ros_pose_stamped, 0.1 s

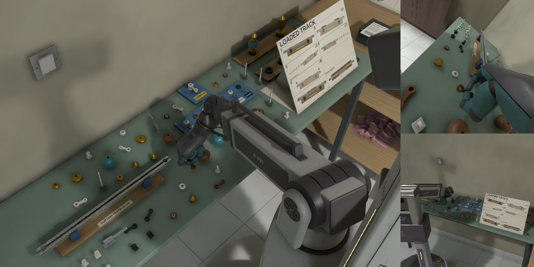R 477 -221 43, -1 0 -100, 60 80 0, 0, tips 18 38 105, 20 54 103, 6 34 79, -8 29 70, -17 31 63. Base. Camera 94 598 1203, 26 -62 -74, -92 -39 0
pose: {position: {x: 0.4770, y: -0.2206, z: 0.0431}, orientation: {x: -0.315, y: -0.949, z: 0.000, w: 0.003}}
gripper: {position: 0.0000}
thumb: {thumb_x: 0.0178, thumb_y: 0.0376, thumb_z: 0.1046}
index: {index_x: 0.0196, index_y: 0.0538, index_z: 0.1028}
middle: {middle_x: 0.0064, middle_y: 0.0338, middle_z: 0.0786}
ring: {ring_x: -0.0080, ring_y: 0.0291, ring_z: 0.0705}
little: {little_x: -0.0171, little_y: 0.0310, little_z: 0.0627}
base: {forward: 0.0000, left: 0.0000, turn_left: 0.000}

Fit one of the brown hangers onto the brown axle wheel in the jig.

pose: {position: {x: 0.4880, y: -0.2550, z: 0.0608}, orientation: {x: -0.302, y: -0.953, z: -0.002, w: 0.004}}
thumb: {thumb_x: 0.0180, thumb_y: 0.0402, thumb_z: 0.1029}
index: {index_x: 0.0204, index_y: 0.0516, index_z: 0.1015}
middle: {middle_x: 0.0063, middle_y: 0.0337, middle_z: 0.0790}
ring: {ring_x: -0.0082, ring_y: 0.0292, ring_z: 0.0698}
little: {little_x: -0.0166, little_y: 0.0314, little_z: 0.0638}
base: {forward: 0.0000, left: 0.0001, turn_left: 0.000}
